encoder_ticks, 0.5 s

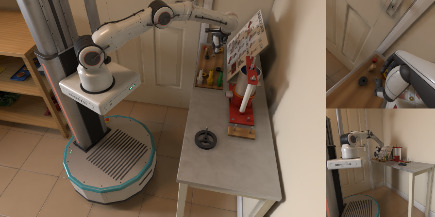R joints -58 66 45 20 70 -104, 358 722 783, 0 -1 -100, -57 82 0, 12, tips 24 43 155, 25 91 157, 9 62 105, -14 57 94, -30 55 85. Torso joints 458. Base. Camera 840 -543 1594, -40 57 -71, 82 57 -1
1389,2799,2559,2279,2847,862,12,24,43,155,25,91,157,9,62,105,-14,57,94,-30,55,85,458,0,0,2048

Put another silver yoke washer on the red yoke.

1389,2816,2559,2293,2829,855,12,24,44,155,25,91,157,9,62,105,-14,57,94,-30,55,85,458,0,0,2048
